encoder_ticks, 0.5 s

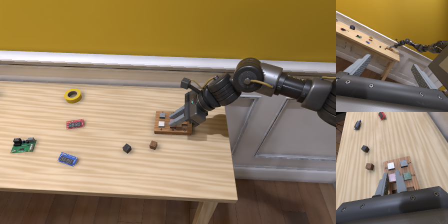R joints -26 68 31 82 -50 -2 -117, 445 -718 51, 69 0 -73, 0 -100 0, 19. L joints 33 42 -18 121 -55 22 -102, 451 114 268, 5 -100 -7, -97 -7 22, 110. Torso joints 708. Camera 444 -229 672, 3 -64 -76, -100 -5 1
1751,2823,2401,2976,1483,2024,718,19,2427,2522,1839,3428,1421,2299,893,110,708

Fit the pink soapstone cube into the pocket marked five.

1762,2815,2390,2968,1484,2023,705,0,2426,2522,1839,3428,1421,2300,893,110,708
